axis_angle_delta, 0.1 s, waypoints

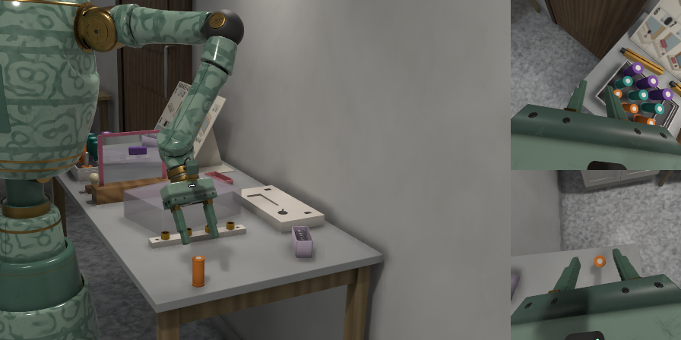R -178 -589 116, -33 -43 -84, -80 60 1, 60. L 544 292 203, 60 -17 -78, -25 -97 1, 34. Base. Camera -1317 -1070 634, 91 29 -28, 31 -95 3

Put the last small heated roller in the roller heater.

right position: -0.2 -0.1 -2.3; rotation: -0.36 -0.06 0.93 0.7
left position: 0.0 0.0 0.0; rotation: -0.97 0.18 0.15 0.3
base: 0.0 0.0 0.0
